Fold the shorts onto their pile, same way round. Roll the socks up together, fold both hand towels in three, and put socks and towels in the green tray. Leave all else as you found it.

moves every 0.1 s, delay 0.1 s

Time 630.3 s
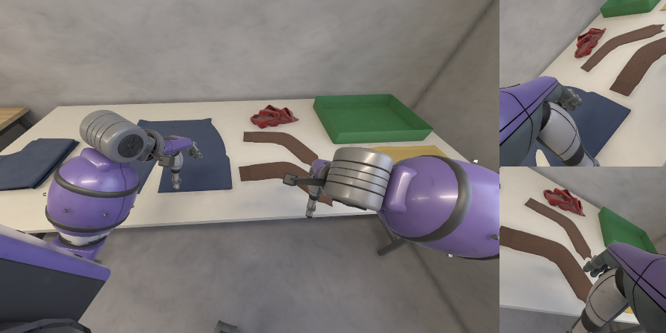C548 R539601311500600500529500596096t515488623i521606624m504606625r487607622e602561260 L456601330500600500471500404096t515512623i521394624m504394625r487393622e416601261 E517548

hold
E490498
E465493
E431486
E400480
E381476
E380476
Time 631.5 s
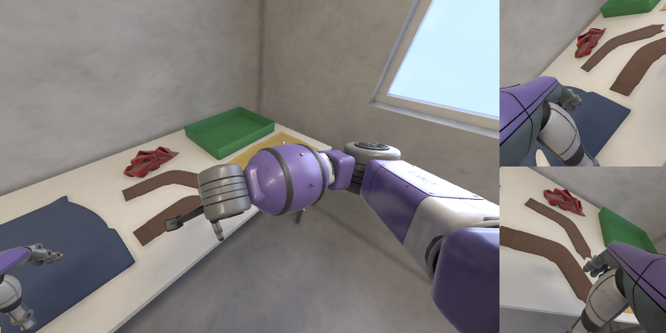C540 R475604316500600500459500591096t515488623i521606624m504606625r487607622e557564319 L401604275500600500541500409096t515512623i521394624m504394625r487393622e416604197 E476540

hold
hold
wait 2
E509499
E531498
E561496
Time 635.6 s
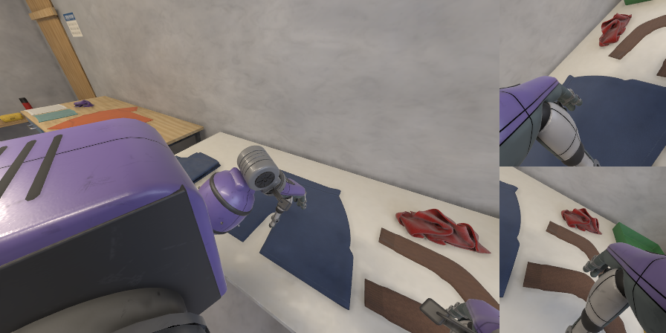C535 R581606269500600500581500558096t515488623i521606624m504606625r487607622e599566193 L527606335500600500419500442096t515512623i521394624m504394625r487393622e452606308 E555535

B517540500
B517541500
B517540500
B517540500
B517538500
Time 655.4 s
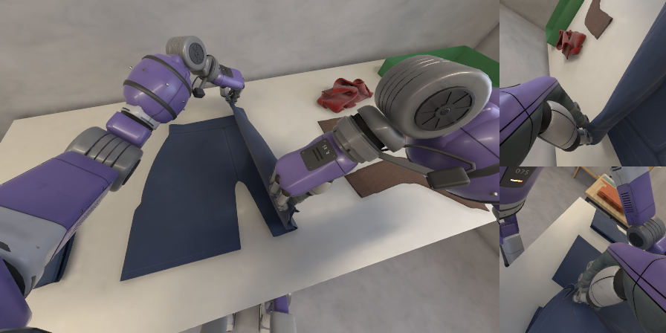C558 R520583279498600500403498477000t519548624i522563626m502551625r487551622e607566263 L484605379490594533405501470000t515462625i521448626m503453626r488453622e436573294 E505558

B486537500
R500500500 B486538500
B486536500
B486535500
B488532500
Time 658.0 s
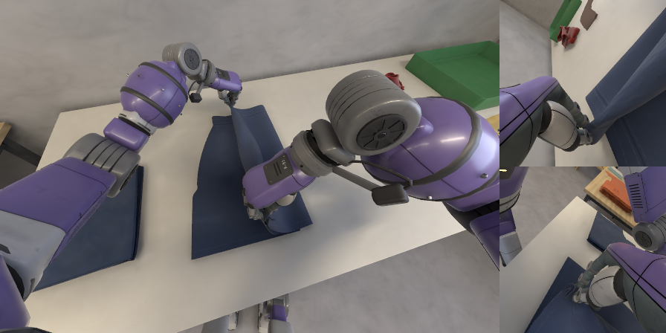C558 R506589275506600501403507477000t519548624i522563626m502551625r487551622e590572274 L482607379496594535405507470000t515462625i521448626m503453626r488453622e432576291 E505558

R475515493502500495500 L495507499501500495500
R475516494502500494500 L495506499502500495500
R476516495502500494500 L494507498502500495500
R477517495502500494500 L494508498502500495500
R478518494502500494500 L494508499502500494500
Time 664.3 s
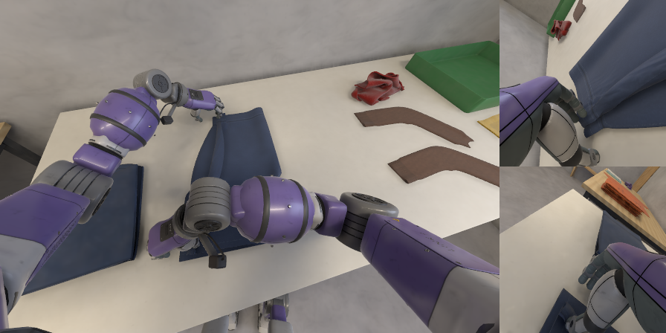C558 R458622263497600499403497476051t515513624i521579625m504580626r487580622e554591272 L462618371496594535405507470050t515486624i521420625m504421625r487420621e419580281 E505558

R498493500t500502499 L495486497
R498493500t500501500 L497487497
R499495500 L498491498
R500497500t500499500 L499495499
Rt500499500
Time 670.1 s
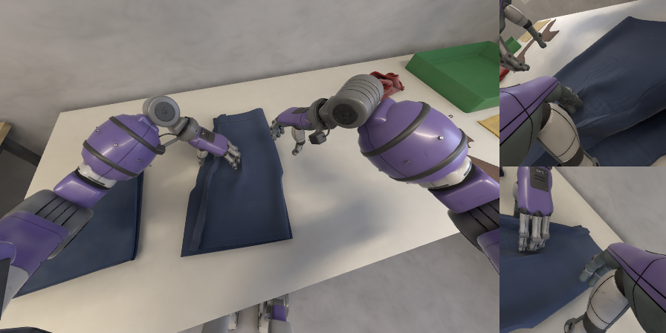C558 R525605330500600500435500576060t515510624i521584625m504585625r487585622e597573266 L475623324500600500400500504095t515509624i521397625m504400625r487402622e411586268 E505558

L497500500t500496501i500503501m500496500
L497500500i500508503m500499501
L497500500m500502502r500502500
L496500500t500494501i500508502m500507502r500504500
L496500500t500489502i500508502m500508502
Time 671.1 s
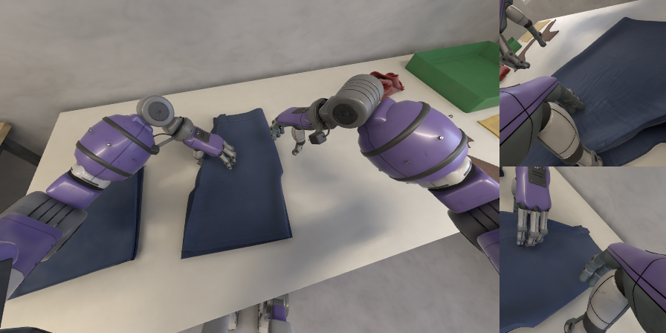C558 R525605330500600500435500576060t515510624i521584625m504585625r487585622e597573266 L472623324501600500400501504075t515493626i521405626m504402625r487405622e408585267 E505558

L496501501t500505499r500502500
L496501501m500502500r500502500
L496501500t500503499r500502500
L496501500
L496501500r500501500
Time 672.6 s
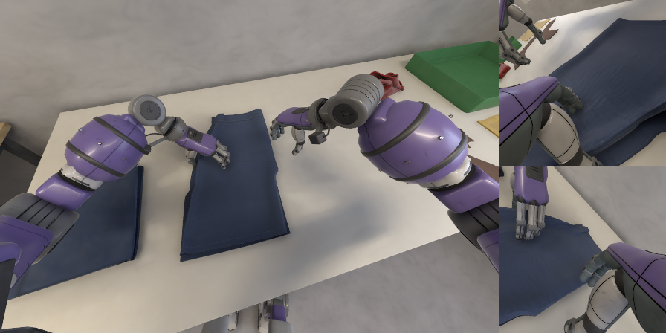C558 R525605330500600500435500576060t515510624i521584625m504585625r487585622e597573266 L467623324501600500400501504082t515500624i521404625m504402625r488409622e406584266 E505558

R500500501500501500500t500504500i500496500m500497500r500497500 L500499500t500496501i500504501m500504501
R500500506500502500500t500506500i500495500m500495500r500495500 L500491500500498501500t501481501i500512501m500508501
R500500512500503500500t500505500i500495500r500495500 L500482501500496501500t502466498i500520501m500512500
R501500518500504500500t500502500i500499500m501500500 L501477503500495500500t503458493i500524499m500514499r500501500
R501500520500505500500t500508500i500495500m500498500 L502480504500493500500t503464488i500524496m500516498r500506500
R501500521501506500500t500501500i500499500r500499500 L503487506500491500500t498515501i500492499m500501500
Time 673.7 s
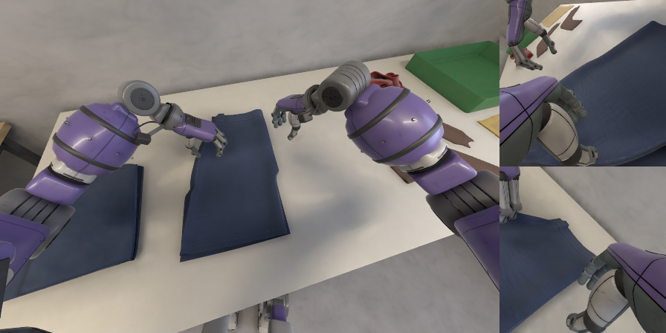C558 R526605344500600500445500583046t515516624i521578625m504578625r487579622e591573272 L468614327500600500401500485046t514483624i521422625m504423625r488422622e405582267 E505558

R500500500 L500500500500500500500
R500501502500501500500 L502500504500497500500
R500501505500502500500 L505500509500494500500
R501502508500504500500 L509499514500491500500
R501503511500505500500 L512499518500488500500
R501504512500505500500 L514499521500485500500
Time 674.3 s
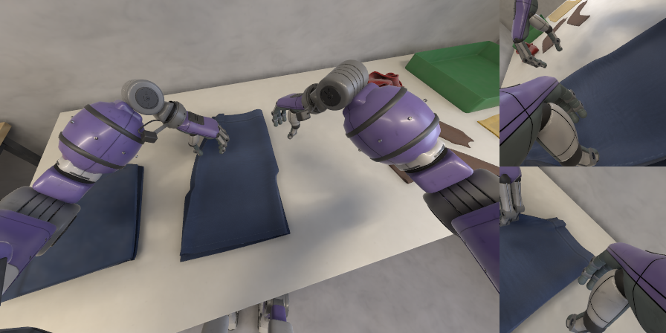C558 R526605346500600500448500586047t515516624i521578625m504578625r487579622e589574273 L471613332500600500403499475048t515485624i521422625m504422625r488421622e409583270 E505558

R501504513500506500500 L515500523500484500500
R501504514500506500500 L516499524501483500500
R500504515501506500500 L516499525501483500500
R501504514501507500500 L516499525501483500500
R501504514500507500500 L516499524500483500500
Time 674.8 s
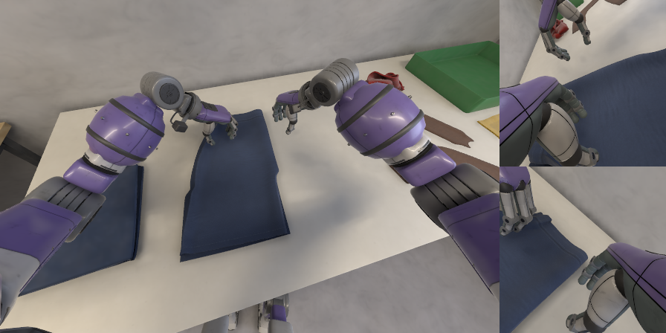C558 R526607354500600500458500591047t515516624i521578625m504578625r487579622e584574276 L479613344500600500415499447048t515485624i521422625m504422625r488421622e419585276 E505558

R501504514500506500500 L516498523500483500500
R501504514500506500500 L516499524501483500500
R501504514500506500500 L516499524501483500500
R501504514501506499500 L515499524501484500500
R501504514501506499500 L516499524500484500500
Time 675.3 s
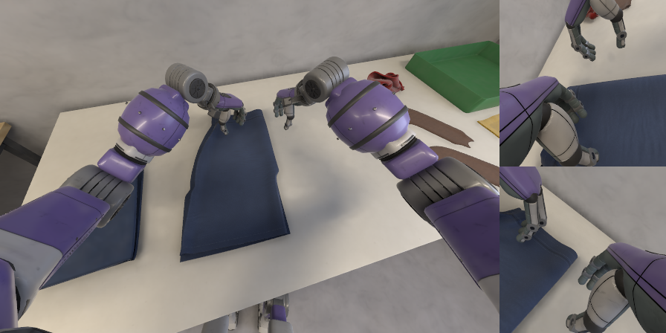C558 R527609361499600499469500595047t515516624i521578625m504578625r487579622e579574279 L488612357500600499436500424048t515485624i521422625m504422625r488421622e431584283 E505558

R501504514500507500500 L516499525500483500500
R501503514500506500500 L515500523501484500500
R501503512501506500500 L514500521501485500500
R500503510501505500500 L512499517501488500500
R501502508500503500500 L509499513501491500500
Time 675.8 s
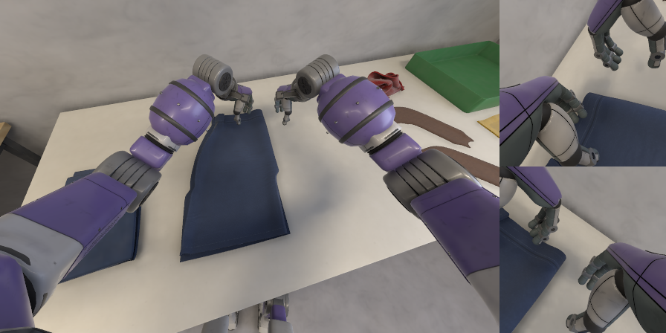C558 R527612368500600500480500598047t515516624i521578625m504578625r487579622e574573282 L495612369500600499460500408048t515485624i521422625m504422625r488421622e444582289 E505558

R500501504500502500500 L505499508501495500500
L501500503500498500500
hold
R500500500
hold
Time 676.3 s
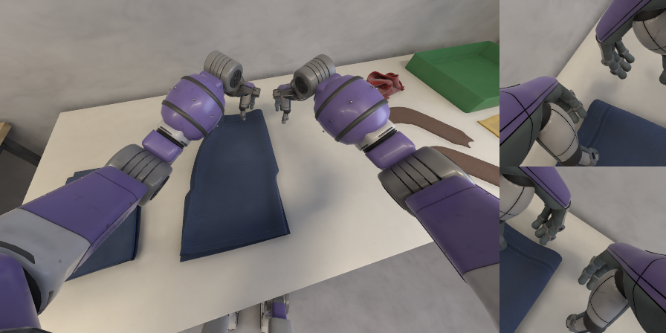C558 R527612369500600500482500598047t515516624i521578625m504578625r487579622e573573283 L497612372500600500466500406048t515485624i521422625m504422625r488421622e446581290 E505558

B501496507
B503489522
B505481539
B507475552
B508472557
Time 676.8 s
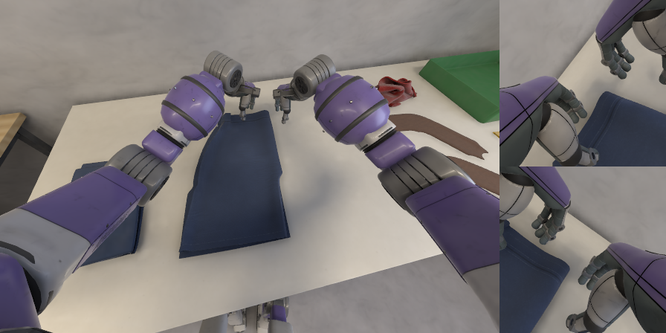C558 R528612370500600500482500598047t515516624i521578625m504578625r487579622e573573281 L497612372500600500466500406048t515485624i521422625m504422625r488421622e447581291 E505558

B508472556
B507476548
B505483534
B502492518
hold
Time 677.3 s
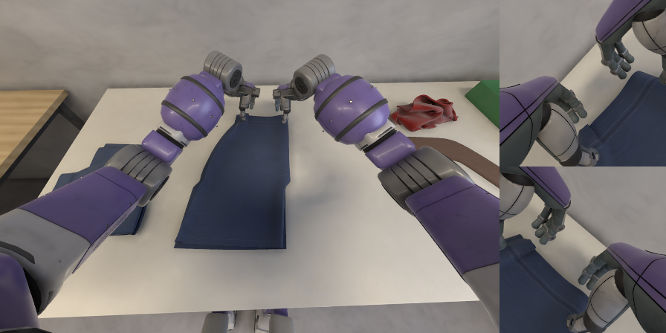C558 R527612369500600500482500598047t515516624i521578625m504578625r487579622e572573282 L497612372500600500466500406048t515485624i521422625m504422625r488421622e446581290 E505558

hold
hold
hold
hold
hold
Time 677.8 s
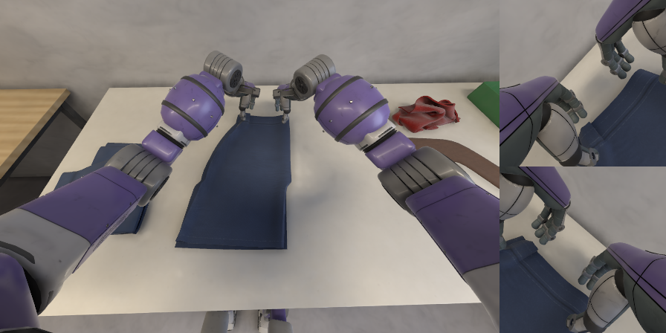C558 R527612369500600500482500598047t515516624i521578625m504578625r487579622e573573283 L497612372500600500466500406048t515485624i521422625m504422625r488421622e446581290 E505558

R500502502 L500502502
R500504504499500500500 L501504504499500501500
R500507507497500500500 L502507507498500501500
R500509508497500499500 L502509509497500501500
R500511508498500499500 L501511508
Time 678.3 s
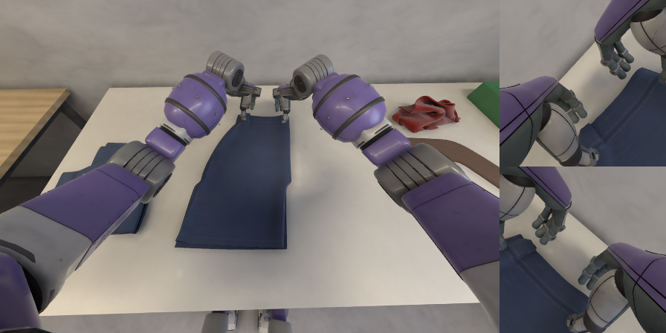C558 R528615372500600497482503598047t515516624i521578625m504578625r487579622e570572285 L498615375499600497466497406048t515485624i521422625m504422625r488421622e449579292 E505558

R500512506498500500500 L501511506498500501500
R500512504 L500512504
R500511503 L500512503
R500512502500500499500 L500513502
R500512502 L501512501
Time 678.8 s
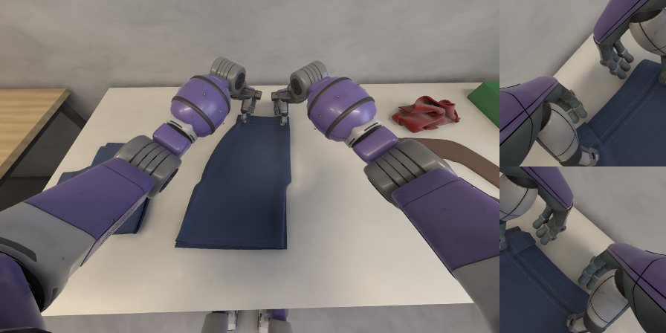C558 R528621374501600495482505598047t515516624i521578625m504578625r487579622e566572286 L498621377498600495466495406048t515485624i521422625m504422625r488421622e452578293 E505558

R500510501 L500510501
R500508500 L500507501
L500504500
hold
Lt501500500
hold
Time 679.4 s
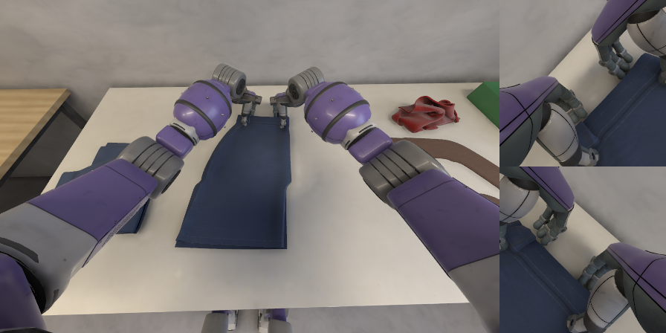C558 R528623375501600495482505598048t515515624i521578625m504578625r487579622e565572286 L498624377498600495466495406048t514485624i521422625m504422625r488421622e453578293 E505558

Rt500503500i500498500m500497500r500497500 Lt501497500i500503500m500503500r500503500
Rt500505500i500495500m500495500r500495500 Lt501495500i500505500m500505500r500505500
Rr500495500 Lm500505500r500505500
Ri500495500m500495500r500495500 Li500505500m500505500r500505500
Rt501505500i500495500m500495500r500495500 Lt500496500i500505500m500505500r500505500
Rr500495500 Lt500495500i500505500m500505500r500505500
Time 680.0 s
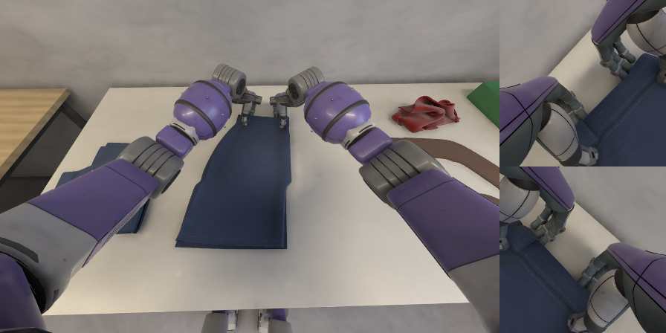C558 R528623375501600495482505598041t514517624i521572625m504572625r487573622e565572286 L498624377498600495466495406040t515483624i521428625m504428625r488427622e453578293 E505558

Ri500495500m500495500r500495500 Li500505500m500505500r500505500
Rt501505500i500495500m500495500r500494500 Lt501494500i500505500m500505500r500505500
Rt501506500i500495500r500494500 Li500505500m500505500r500505500
Ri500495500m500495500r500494500 Lt501494500i500505500m500505500r500505500
Rt500507500i500495500m500495500r500494500 Lt501493500i500506500m500505500r500505500
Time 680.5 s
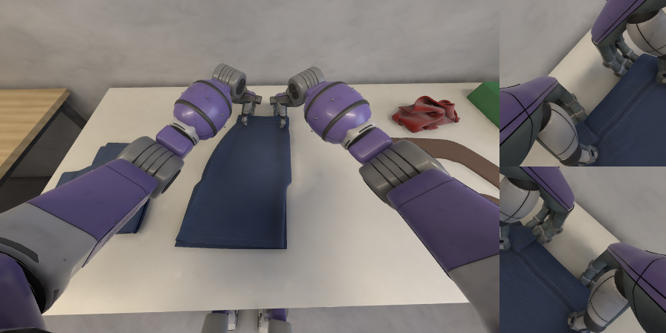C558 R528623375501600495482505598031t515519625i521565625m504565625r487563622e565572286 L498624377498600495466495406031t514481625i521435626m504436625r488436622e453578293 E505558

Ri500495500m500495500r500494500 Lt501492500i500506500m500505500r500505500
Rt500507500i500494500m500495500r500494500 Lt501497500i500506500m500506500r500505500
Rt501508500i500494500m500495500r500494500 Li500507499m500506499r500505500
Rt501506500i500494500m500495500r500494500 Li500507499m500506499r500505500
Rt501503499i500493499m500495500r500494500 Li500507499m500506499r500505500
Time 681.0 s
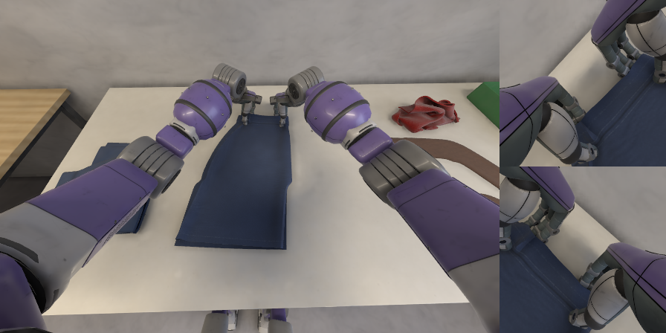C558 R528623375501600495482505598020t514523625i521558626m504558625r487555622e565572286 L498624377498600495466495406022t514480625i521442626m504443625r488443622e453578293 E505558

Ri500493499m500495500r500494500 Li500506500m500505500r500505500
Ri500493499m500495500r500494499 Li500506500m500504500r500505500
Ri500494499m500495500 Li500506499m500505500r500505500
Ri499494499m500494500 Li500507498m500505500r500505500
Rt501512498i499495498m500498498 Lt500494499i500504499m500503500
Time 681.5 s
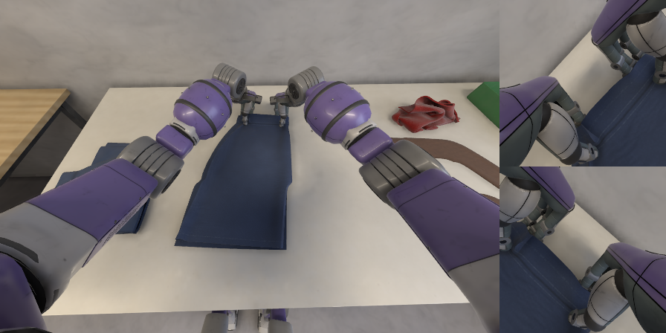C558 R527623375501600495482505598014t515521625i522551626m504550626r487547621e565572286 L498623377498600495466495406016t515481625i521449626m504451625r487451622e453578293 E505558

Rt503529493i498486494m501494496 Lt502476495i499511496m500503498
Rt505542484i497478489m501490493 Lt504461487i498519491m501507495
Rt505541481i497478488m501488494 Lt505453479i497525486m501511493
Rm501489495 Lt505458480
Rt505536481i497478487m502490495
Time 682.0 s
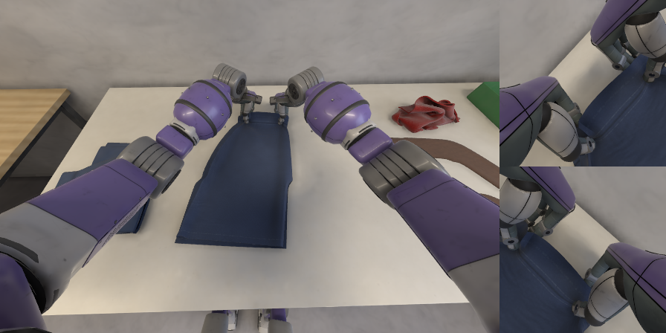C558 R527623375501600495482505598000t515534623i521547624m504546624r487547621e565572286 L498624377498600495466495406003t515470624i521452625m504452625r487452622e453578293 E505558

Ri496477487m501489494 Lt505459480m501513493
Rt505537481 Lt505459480i497525486
Lm501514493
Lt505458480
Rm501489494
hold
Lt505458479
Rt505538481
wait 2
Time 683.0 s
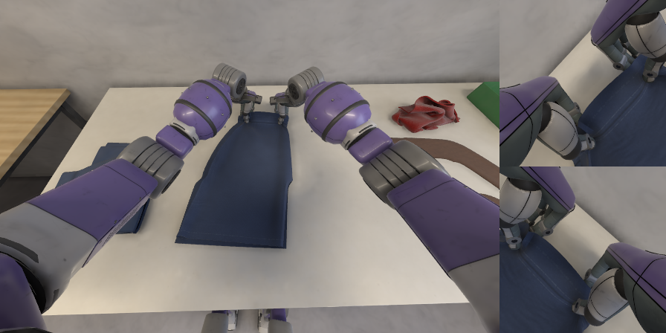C558 R527623375501600495482505598000t516535623i522547625m504545625r487547621e565572286 L498623377498600495466495406002t516469624i521451625m505451626r487452622e453578293 E505558

Rt505538480
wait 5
R501501499 L499500499
R501497497500500500500 L499496497
R501491495501500500500t505538480 L499491495501500500500
R500486493502500500500 L499485493502500499500
R500483492502500501500 L499482493502500499500
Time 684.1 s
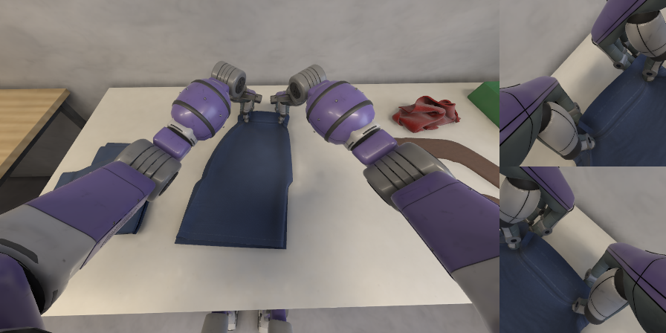C558 R527620373501600496482504598000t516536623i522548625m504545625r487547621e567573285 L498621375498600496466496406002t516469624i521451625m505451626r487452622e451579292 E505558

R500482492502500501500t505538480 L499482493
R500482492 L499482493501500499500
R499483492501500500500 L499482493502500499500
R499486494501500500500 L499486494
R499491496501500500500 L499491496
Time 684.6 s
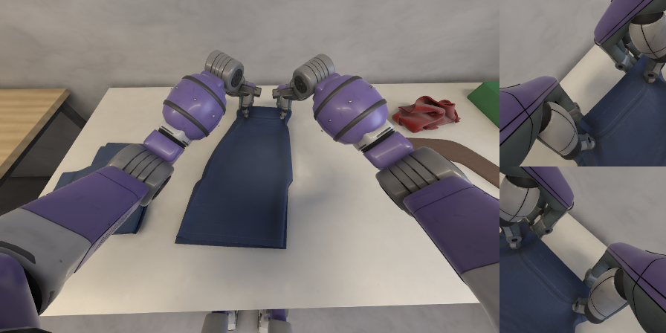C558 R527611369500600500482500598000t516536623i522548625m504545625r487547621e573573283 L498611372500600500466500406002t516469624i521451625m505451626r487452622e447581290 E505558

R500496499 L500496498500500500500
R501499500
L500500500
hold
hold
R499495497 L500495497
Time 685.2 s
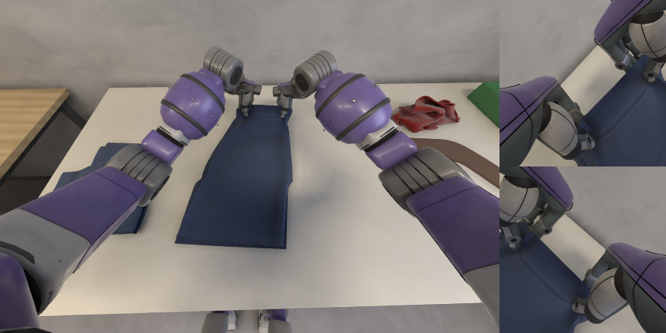C558 R527609368500600500482500598000t516536623i522548625m504545625r487547621e573573283 L498609371500600500466500406002t516469624i521451625m505451626r487452622e446581290 E505558

R499489492501500500500 L499489493501500500500
R499482487503500501500e514499495 L499482487503500499500
R499478482504500501500 L498478482504500499500
R499477479504500501500 L498476479504500499500
R499477478504500501500 L498476478504500498500
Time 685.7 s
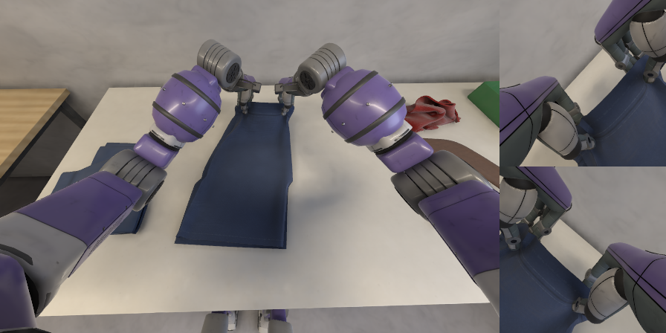C558 R527600361499600506482494598000t516536623i522548625m504545625r487547621e580573280 L497600364502600506466506406002t516469624i521451625m505451626r487452622e442583287 E505558

R499479477505500501500 L498479477504500498500
R498480477506500501500 L498480477505500498500
R499482475506500501500 L498481475506500498500e486506490
R498483474506500501500 L498483475506500497500
R499487479505500501500 L498487479505500498500
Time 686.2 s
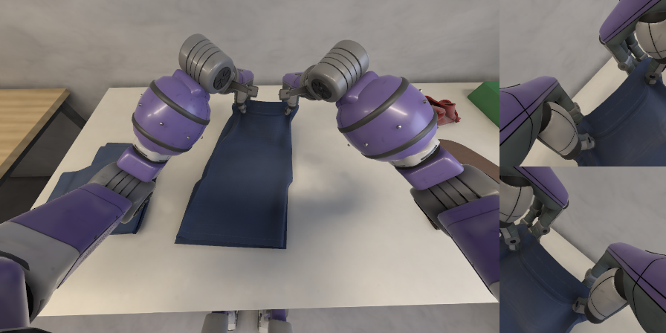C558 R526589349497599517482483597000t516536623i522548625m504545625r487547621e587575274 L496589351506599516467517407002t516468624i521451625m505451626r487452622e436587282 E505558

R499491486504500501500 L499491485504500499500
R500496493 L500496493
Lm501515491
R500500500
L500500500
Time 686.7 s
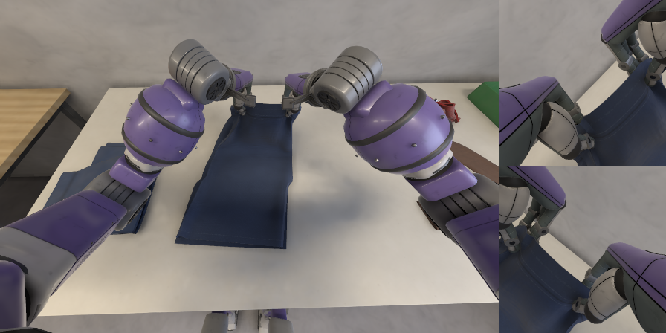C558 R526587345496598520483479596000t516536623i522548625m504545625r487547621e589575272 L496587348507598520467521408002t516468624i521451625m504452626r487452622e434588280 E505558

hold
B495500500
B484500500
B471500500
B459499500
B448499499
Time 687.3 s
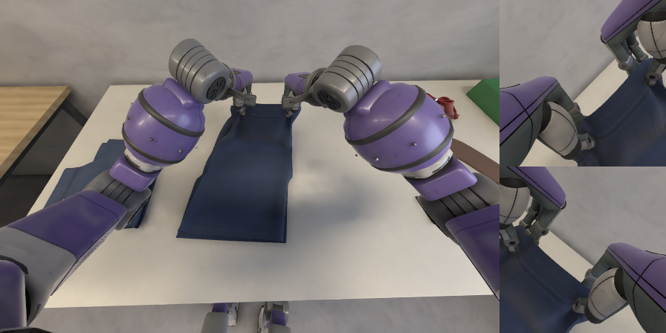C558 R526587345496598520483480596000t516536623i522548625m504545625r487547621e588575269 L496587347507598519467520408002t516468624i521451625m503452626r487452622e434588277 E505558

B440499499
B436499500
B436499500
B438499500
B441499500
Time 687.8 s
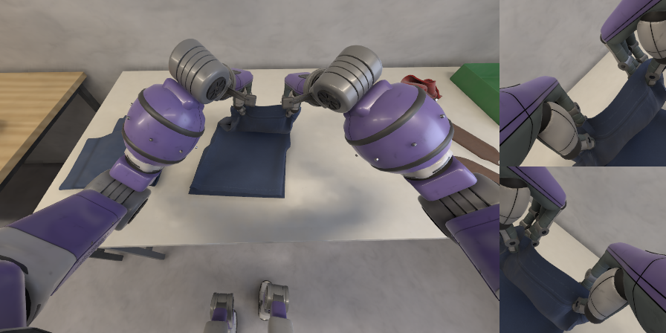C558 R526587345496598520483479596000t516536623i522548625m504546625r487547621e588575269 L496587348507598520467521408002t516468624i521451625m503452626r487452622e434588277 E505558

B449499500
B458500500
B469500500
B482500500
hold
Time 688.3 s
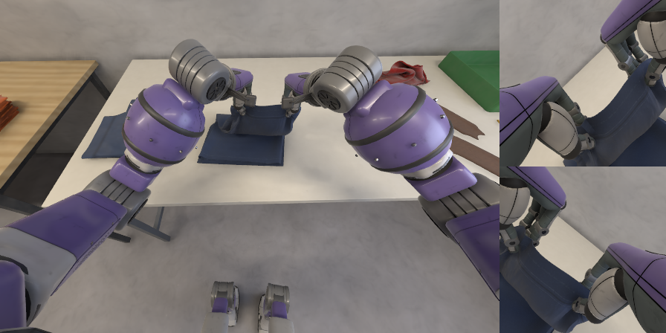C558 R526587345496598521483479596000t516536623i522548625m504545625r487547621e589576272 L496587348507598520467521408002t516468624i521451625m503452626r487452622e434588281 E505558

hold
hold
hold
hold
hold
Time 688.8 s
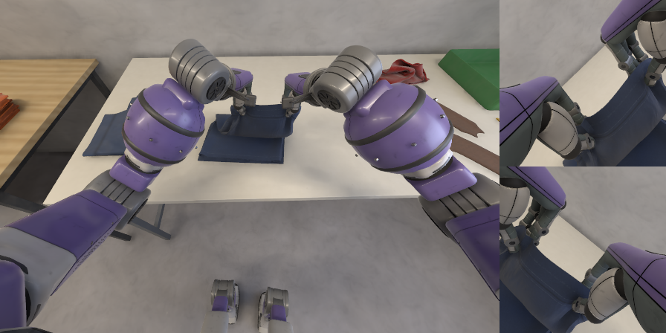C558 R526587345496598520483479596000t516536623i522548625m504545625r487547621e589575272 L496587348507598520467521408002t516468624i521451625m503452626r487452622e434588281 E505558

hold
hold
R500503496502500500500 L500503496502500499500
R500507492503500501500 L499507492503500499500
R500512488505500501500 L498511488505500498500
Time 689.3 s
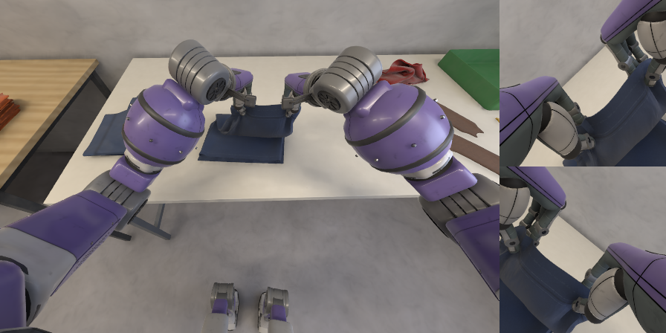C558 R526587344496598521483478596000t516536623i522548625m504545625r487547621e589576271 L496587347507598520467522408002t516468624i521451625m503452626r487452622e434589280 E505558

R499515485507500501500 L499514485506500497500
R499517483508500501500 L499517483507500497500
R499519482508500502500 L498519482508500497500
R500520483507500502500 L499519483508500497500
R499521484507500501500 L499520483507500498500
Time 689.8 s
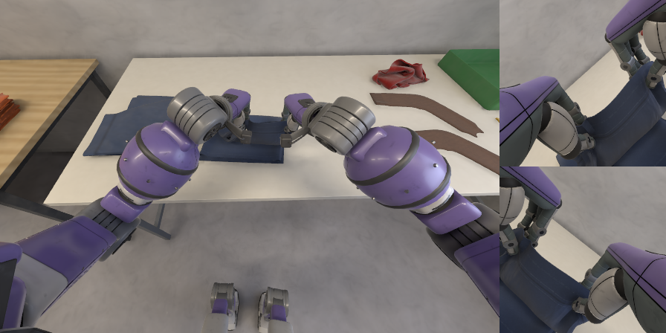C558 R525595337494594533483466593000t516536623i522548625m504546625r487547621e593583260 L495595340511594531468533411002t516468624i521450625m503452626r487452622e428596267 E505558

R499520485507500501500 L499520485507500498500
R499521485507500501500 L498522485507500498500
R500522485508500501500 L499522485507500497500
R500522486507500501500e503508474 L499522486506500497500
R499522488506500501500e502507477 L499522488506500498500
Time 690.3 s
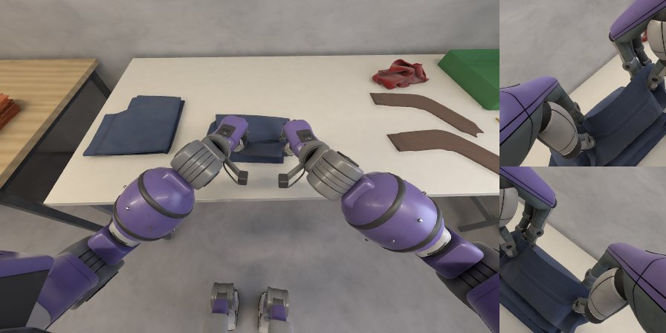C558 R525607329492588546484453587000t516536623i522548625m504546625r487547621e596590242 L495607331516588545470547417002t516468624i521450625m503452626r487452622e422602246 E505558

R499520490506500501500 L499520490505500498500
R500517492504500501500 L499517492504500498500
R500513494503500501500 L500513494503500499500
R500507497
hold
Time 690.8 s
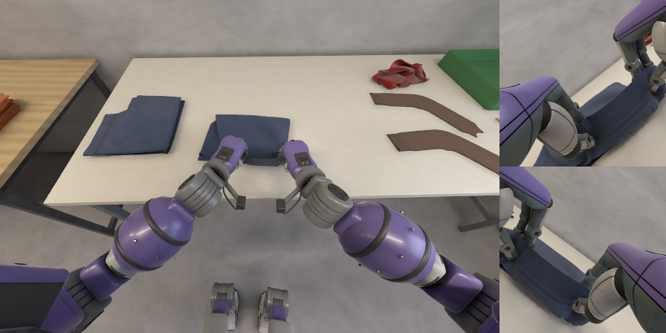C558 R525615325490584553485446583000t516536623i522548625m504546625r487547621e595593235 L495615327518584551472554421002t516468624i521450626m503452626r487452622e422603236 E505558

L500501500
hold
Rt505537481i496476487r500501500 Lt505460481i496526486m502514492
R500503499t503525489i498488494m500500497r499508502 L500503499t503471488i498514493m501503496r499493501
R500506497t500499499i499511501m500516501r498521502 L500506498t500497498i500490500m500488498r499483501
R500506496t499479502i500527501m500534503r499530501 L500506497t499517500i499474500m500473499r499474500
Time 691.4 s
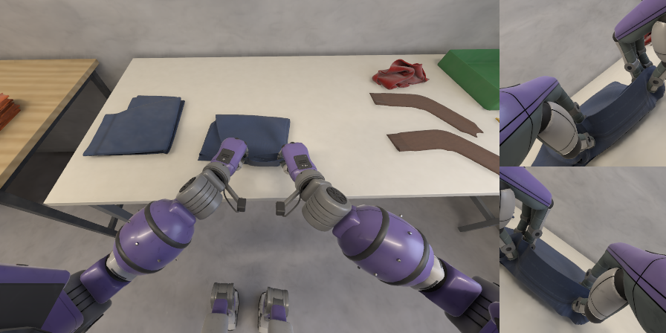C558 R524616324490584553485446583000t516537623i522549625m504546625r487548622e595593234 L495616327518584551472554421002t516467624i523450626m504450627r487451622e422604235 E505558

R500504497t499474501i499531500m501528500r500522499 L500504497t499522501i497472500m501471500r500473500e498499497
R500502497t500476501i498524499m501518499r502510498 L500502496t499523501i497475499m501479500r501484499e497499498
R500501497499500500500t500491500i498510499m500507498r502506499 L500501496t500509500i499490499m500492499r501492499
R500500496498500500500i499501500m500503500 L500500497499500500500t500501500i499498500
R500499497498500500500t500501500i500499500r500504500 L499499497498500501500i500502500m500501500
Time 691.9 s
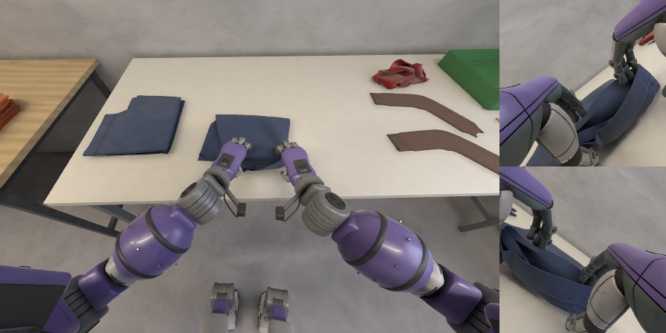C558 R524618322490584553485446583052t515513624i521580625m504579625r488577622e595593232 L495618324518584551472554421054t515488624i521419625m504420625r487421622e421603234 E505558

R500500497497500499500 L499499497497500501500t500498500
R499500497497500499500t500501500 L500500497496500501500
hold
R500500499499500500500
hold
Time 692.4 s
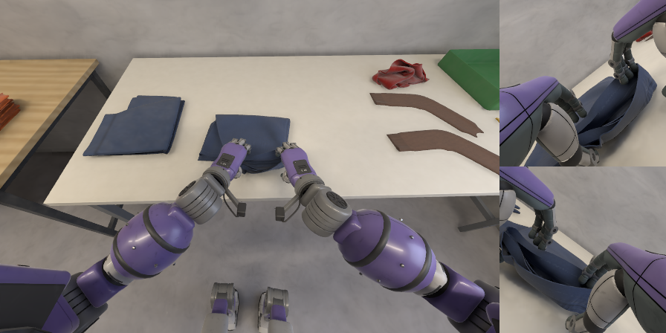C558 R524618320491586550484450585050t515514624i521579625m504580625r488580621e595593233 L495618323517587547471550418050t515486624i521421625m504420625r487420622e421603235 E505558

hold
hold
hold
R500500501
hold
R500500501
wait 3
R500500495499500500500 L500501495499500501500
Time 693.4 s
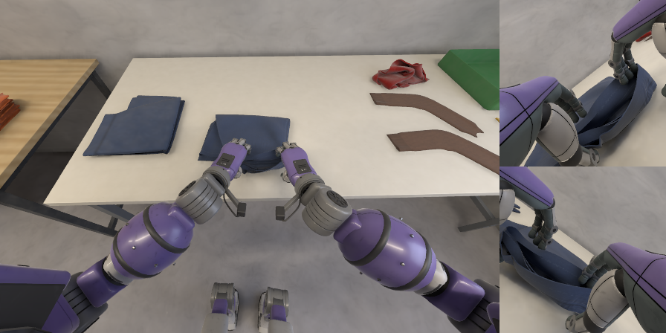C558 R524618321491587549484450585050t515514625i521579625m504580625r488580621e595593233 L495618323517587547471550418050t515486624i521421625m504421625r487420622e421603235 E505558

R499501490497500499500 L499501489497500501500
R498502483495500499500 L499502483495500502500
R498502480494500499500 L499502480494500502500
R498501480493500499500e504497499 L499501481493500502500
R499500485493500499500 L499499484493500503500
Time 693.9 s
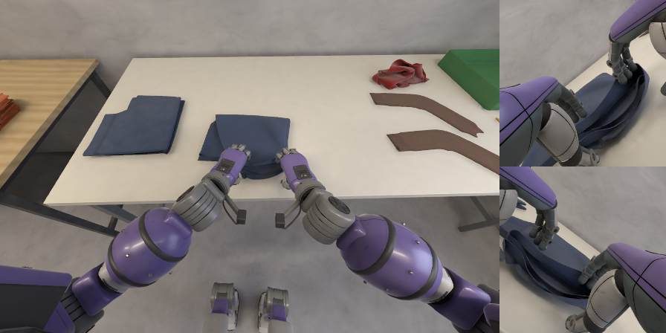C558 R524619313492590543484457589050t515514625i521579625m504580625r488580621e596592231 L494619316515590541470543415050t515486624i521421625m504421625r487420622e420603232 E505558

R500497489492500499500 L499497489493499503500
R501492492492500499500 L498493492493499503500
R502485495493500498500 L498485495493498502500
R503480497493500498500 L498480496494497502500
R503481498494500499500 L498481498495497502500
